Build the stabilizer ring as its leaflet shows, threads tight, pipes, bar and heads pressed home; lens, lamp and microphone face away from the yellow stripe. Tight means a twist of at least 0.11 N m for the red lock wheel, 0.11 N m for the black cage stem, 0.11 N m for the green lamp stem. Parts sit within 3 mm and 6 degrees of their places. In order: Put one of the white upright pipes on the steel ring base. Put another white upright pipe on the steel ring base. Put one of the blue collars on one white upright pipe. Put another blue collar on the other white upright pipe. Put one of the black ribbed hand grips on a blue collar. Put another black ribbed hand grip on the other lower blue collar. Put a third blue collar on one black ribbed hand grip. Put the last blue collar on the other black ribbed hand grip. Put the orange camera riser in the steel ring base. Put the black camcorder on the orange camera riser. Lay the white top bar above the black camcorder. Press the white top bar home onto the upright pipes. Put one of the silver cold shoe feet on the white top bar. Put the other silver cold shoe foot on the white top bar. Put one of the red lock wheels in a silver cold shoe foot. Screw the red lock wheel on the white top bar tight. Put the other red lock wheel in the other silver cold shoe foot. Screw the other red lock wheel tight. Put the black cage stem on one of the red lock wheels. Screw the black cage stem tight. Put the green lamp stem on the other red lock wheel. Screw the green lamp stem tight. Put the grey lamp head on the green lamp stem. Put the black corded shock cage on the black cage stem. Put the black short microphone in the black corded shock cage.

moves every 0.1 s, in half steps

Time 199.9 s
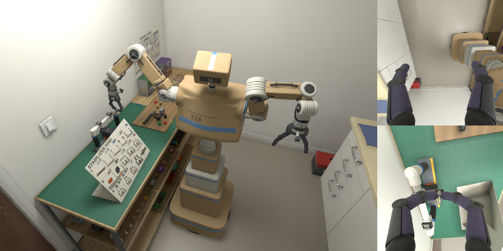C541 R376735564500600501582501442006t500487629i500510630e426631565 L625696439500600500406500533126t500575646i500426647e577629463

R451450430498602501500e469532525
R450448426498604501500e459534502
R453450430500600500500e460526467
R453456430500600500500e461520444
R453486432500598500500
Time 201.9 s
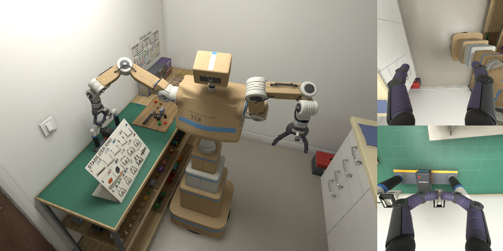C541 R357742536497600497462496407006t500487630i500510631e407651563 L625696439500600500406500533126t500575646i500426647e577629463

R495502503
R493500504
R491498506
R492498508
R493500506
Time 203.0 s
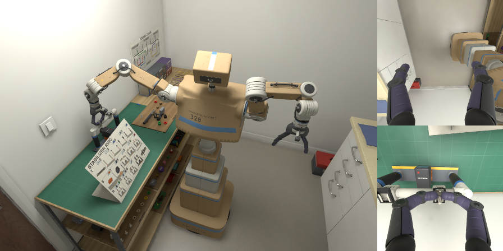C541 R353742538497600497462496407006t500487629i500510631e406652561 L625696439500600500406500533126t500575646i500426647e577629463

R491498506
R491498506
R493498506
hold
R501498502
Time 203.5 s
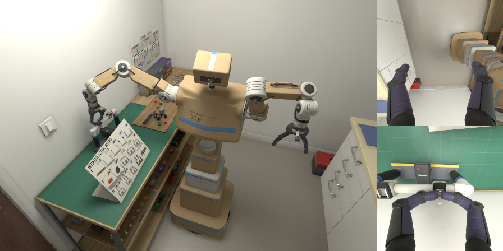C541 R351742539497600497462496407006t500487629i500510631e405653559 L625696439500600500406500533126t500575646i500426647e577629463

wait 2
Rt500506497i500489493
Rt500502499i500496498
Rt500499500i500501500
Rt500497500i500503500
Rt500495500i500505500
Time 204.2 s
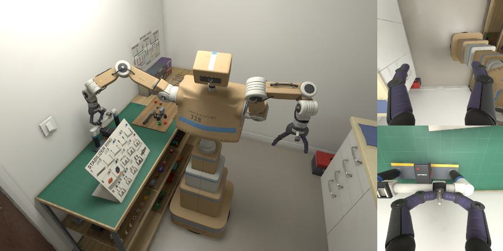C541 R350742539497600497462496407009t500486630i500511631e405653559 L625696439500600500406500534126t500575646i500426647e576629463

Rt500490501i500511500
Rt500492500
Rt500496501i500506500
hold
Rt500502500
R504494501
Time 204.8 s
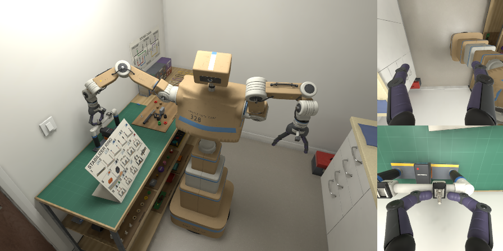C541 R350742539497600497462496407026t500478630i500521631e405653559 L625696439500600500406500533126t500575646i500426647e577629463

R505478503
R507458511
R520440538500498500500
R536434567502494499500
R547448593502492499500
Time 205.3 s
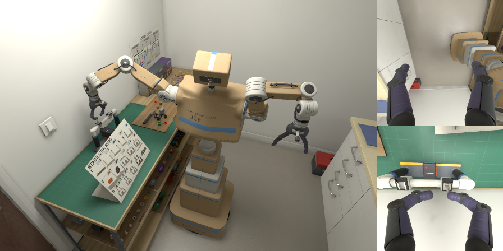C541 R354732546497600497464496407025t500479630i500521631e410647564 L625696439500600500406500534126t500575646i500426647e577629463

R552470606501492498500e549466562
R551484602501492498500
R543488586501492498500
R531490562
R520492538
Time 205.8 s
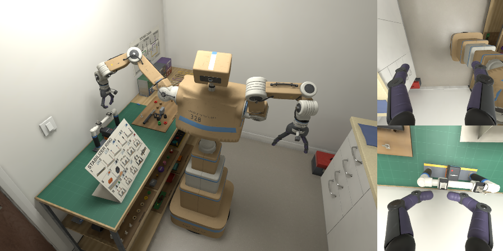C541 R364727568498600497470497405025t500479630i500521631e421641578 L625696439500600500406500534126t500575646i500426647e577629463

R511494520502498499500
R506496507
R503498503502500499500
hold
B501500499
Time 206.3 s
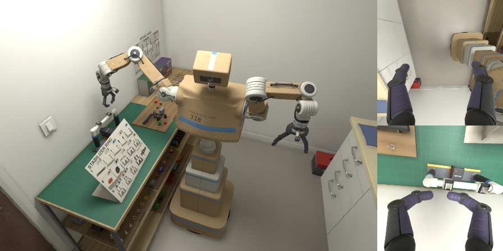C541 R366727571498600499471498404025t500479630i500521631e422640579 L625696439500600500406500534126t500575646i500426647e577629463

B504504489
B511511472
B518518454
B522521445
B523522443
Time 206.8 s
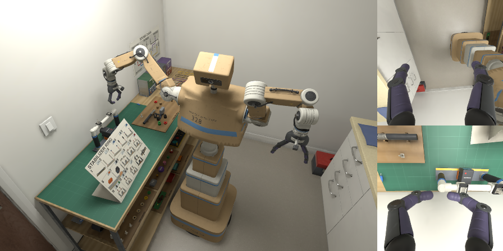C541 R373727580498600499462498407025t500479630i500521631e432640583 L619696425500600500409500542126t500575646i500426647e573629451

R500498500 B520519451
B513512468
hold
hold
hold
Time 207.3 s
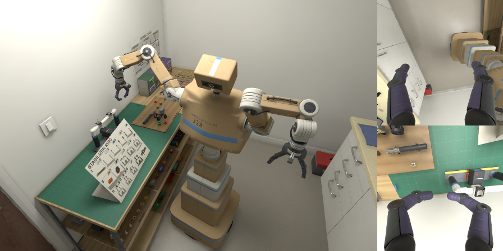C541 R384727590498600499451498413025t500479630i500521631e441640586 L610696407500600500415500552126t500575646i500426647e567629441

hold
hold
hold
hold
hold
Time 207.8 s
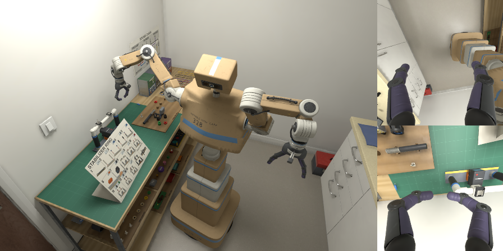C541 R384727590498600499451498413025t500479630i500521631e441640586 L610696407500600500415500552126t500575646i500426647e568629441

R508510508
R517526516500498500500
R527552532500496500500
R537574546500494500500
R543588553500494500500
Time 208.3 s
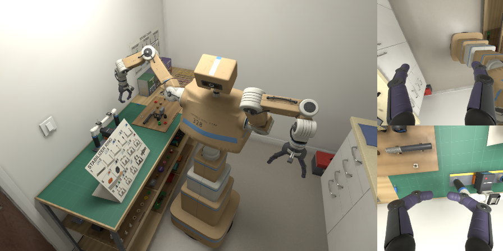C541 R388737596498600499454498411025t500479630i500521631e442644592 L610696407500600500415500552126t500575646i500426647e568629441

R546592556502492499500
R545590554502492499500
R544592557502494499500
R544592557502494499500
R543588555502494499500
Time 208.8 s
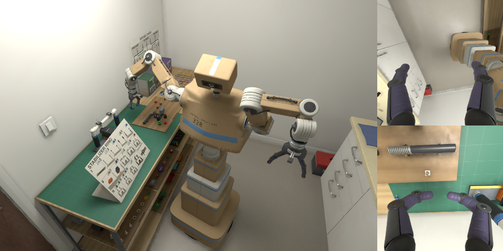C541 R399762610500600499459499409025t500479630i500521631e443656601 L610696407500600500415500552126t500575646i500426647e568629441

R539578546502494499500
R530562536502496499500
R518546522
R509528510
R504512501
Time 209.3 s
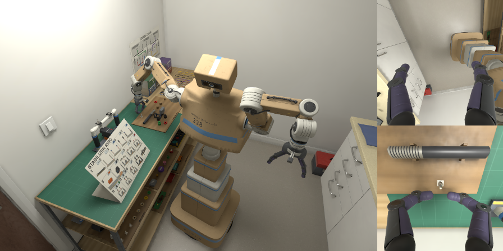C541 R405778618500600500462500407025t500479630i500521631e442666605 L610696407500600500415500552126t500575646i500426647e568629441

hold
hold
hold
hold
R501512498
R503526495
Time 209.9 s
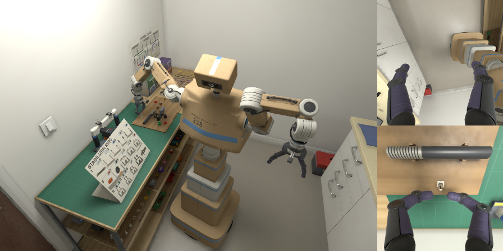C541 R405779618500600500462500408025t500479630i500521631e441667605 L610696407500600500415500552126t500575646i500426647e568629441

R503538495
R503538497
R502530499
R504518501
R504508501
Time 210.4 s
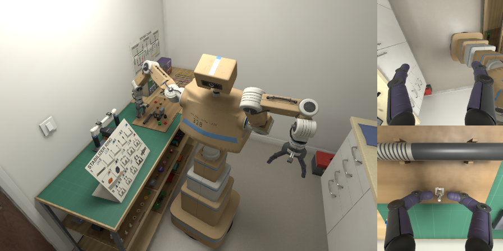C541 R405788617500600500462500408025t500479630i500521631e439673605 L610696407500600500415500552126t500575646i500426647e568629441

R502500499
hold
Rt500504500i500495500
hold
Rt500504500i500495500
Rt500503500i500495500
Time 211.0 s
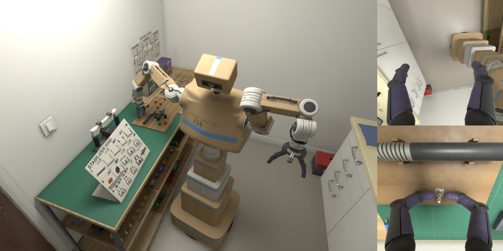C541 R405789617500600500462500408017t500483630i500516631e438673605 L610696407500600500415500552126t500575646i500426647e568629441

Rt500503500i500495500
Rt500503500i500495500
Rt500503500i500495500
Rt500504500i500495500
Rt500500499i500497498
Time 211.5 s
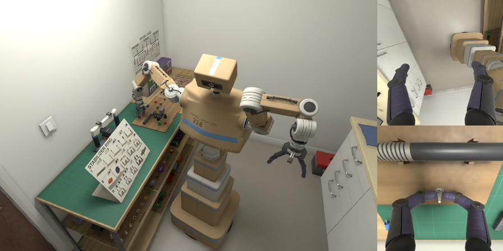C541 R405789617500600500462500408008t500486630i500511631e438673605 L610696407500600500415500552126t500575646i500426647e568629441

Rt500503497i500492495
Rt500507495i500487491
Rt500508495
Rt500509496i500487493
hold
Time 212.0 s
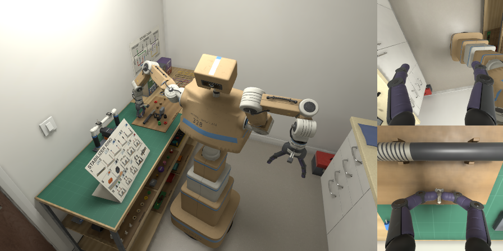C541 R405789617500600500462500408006t500487629i500510630e438673605 L610696407500600500415500552126t500575646i500426647e568629441

hold
R502478499
R499458496
R489428480
R476408463
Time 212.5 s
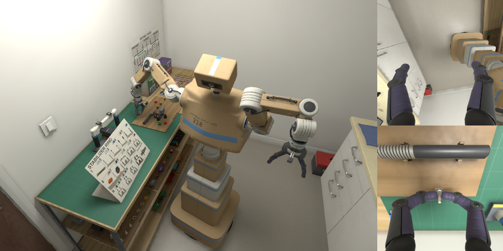C541 R404781615500600500462500408006t500487630i500510630e440668604 L610696407500600500415500552126t500575646i500426647e568629441

R460406440500498500500
R449414422
R443422416
R440422414
R439420410
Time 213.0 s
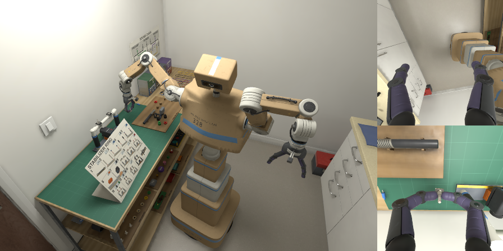C541 R389757594500600501463501407006t500487630i500510630e437656597 L610696407500600500415500552126t500575646i500426647e567629441

R440422412
R442424414
R442422414500498500500
R440420412
R442428414
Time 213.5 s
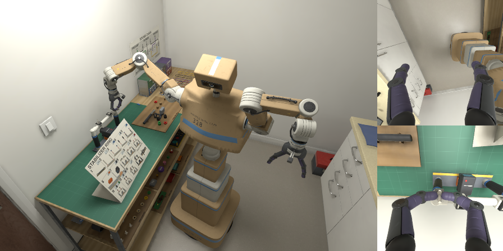C541 R375739574500600501464501407006t500487629i500510630e428651582 L610696407500600500415500552126t500575646i500426647e567629441

R452460428
R465494445
R482518472
R496524491498500501500
R502514501
